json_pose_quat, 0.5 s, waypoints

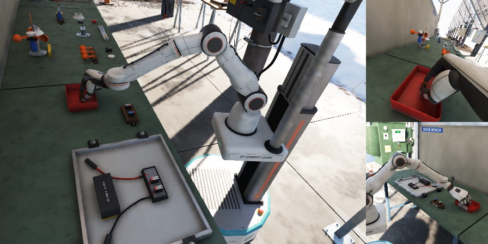R 866 -114 26, 50 -7 -86, 32 -91 26, 13, tips 21 40 176, 22 86 179, 10 64 89, -15 61 79, -31 59 73. Camera 565 908 716, -17 -77 -62, -98 9 15
{"arm": {"position": [0.866, -0.114, 0.026], "rotation": [0.086, 0.945, 0.191, 0.249], "gripper": 0.013, "thumb": [0.021, 0.040, 0.176], "index": [0.022, 0.086, 0.179], "middle": [0.010, 0.064, 0.089], "ring": [-0.015, 0.061, 0.079], "little": [-0.031, 0.059, 0.073]}}

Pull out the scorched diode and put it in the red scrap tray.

{"arm": {"position": [0.866, -0.114, 0.025], "rotation": [0.086, 0.946, 0.192, 0.249], "gripper": 0.030, "thumb": [0.021, 0.030, 0.176], "index": [0.021, 0.101, 0.178], "middle": [0.009, 0.063, 0.095], "ring": [-0.015, 0.059, 0.085], "little": [-0.031, 0.058, 0.078]}}
